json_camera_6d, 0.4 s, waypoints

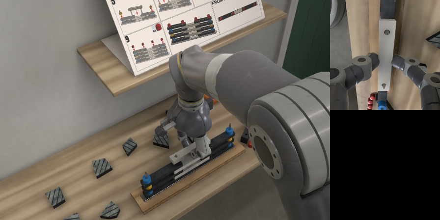R 69 103 908, 5 68 73, -55 -59 59, 15, tips 0 -20 175, 30 96 176, 0 18 178, -30 95 176. Base. Camera 847, -6 -70 -72
{"arm": {"position": [0.069, 0.103, 0.908], "rotation": [-0.836, 0.424, -0.347, -0.546, -0.593, 0.592], "gripper": 0.015, "thumb": [0.000, -0.020, 0.175], "index": [0.030, 0.096, 0.176], "middle": [0.000, 0.018, 0.178], "ring": [-0.030, 0.095, 0.176]}, "base": [0.000, 0.000, 0.000]}

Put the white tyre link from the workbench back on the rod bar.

{"arm": {"position": [0.070, 0.108, 0.915], "rotation": [-0.836, 0.425, -0.347, -0.547, -0.593, 0.591], "gripper": 0.000, "thumb": [0.000, 0.009, 0.161], "index": [0.030, 0.096, 0.176], "middle": [0.000, -0.025, 0.152], "ring": [-0.030, 0.095, 0.176]}, "base": [0.000, 0.000, 0.000]}
